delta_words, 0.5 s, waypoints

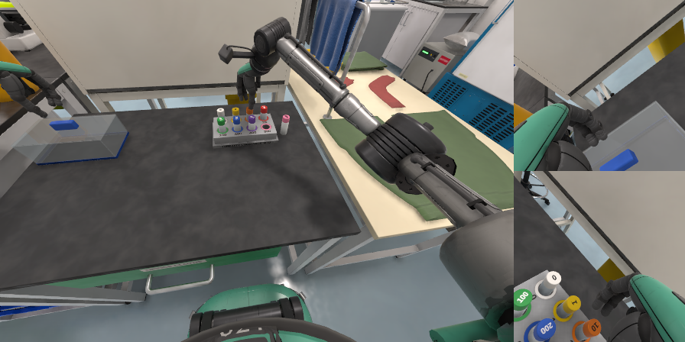R -25 303 536, -1 100 0, -44 0 90, 43, tips 15 18 124, 24 76 125, 6 76 125, -10 40 66, -21 39 60. L -565 271 428, 1 100 1, 15 1 -99, 39, tips 15 -20 124, 24 -74 125, 7 -74 125, -10 -41 66, -21 -39 59. Base. Head -8 42. Camera 1248, 2 78 62, 100 -2 0

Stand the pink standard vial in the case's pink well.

R right 136 down 22 near 9 cw 3 open 1t500500500i500499499m500500500r500500500l500500500 L open 1t500500500i500500500m500500500r500500500l500500500 B500500500
